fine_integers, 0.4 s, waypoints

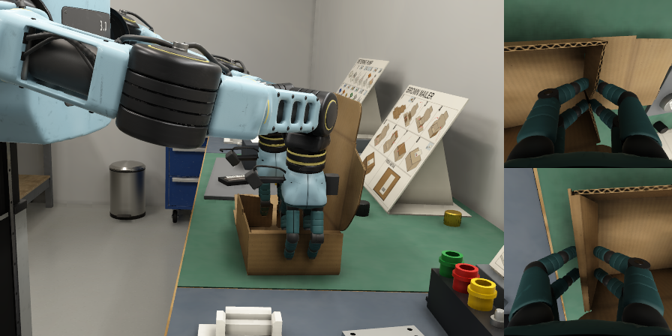R 472 -37 46, -1 10 -99, -15 98 10, 19, tips 18 -20 129, 19 15 128, -19 16 128, -19 -18 128. L 420 163 45, 2 24 -97, -14 96 23, 0, tips 19 8 130, 19 -5 129, -19 -5 130, -19 8 131. Base. Camera 458 -860 357, -8 97 -22, 99 9 4
47156,-3666,4586,2306,-31268,-1602,1912,1841,-2035,12901,1857,1497,12755,-1857,1623,12775,-1857,-1828,12814,41972,16314,4481,-2196,30721,3640,0,1891,760,13012,1857,-518,12945,-1857,-469,12950,-1857,790,13108,0,0,0

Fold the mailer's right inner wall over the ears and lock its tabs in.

47553,-4581,3825,2303,-31055,-3133,0,1841,23,12082,1857,-1411,11293,-1857,-1358,11298,-1857,1225,11383,42008,16108,4527,-2149,30731,3670,41,1892,-1437,11714,1857,2373,11031,-1857,2614,10750,-1857,-2734,10408,12,-3,-4
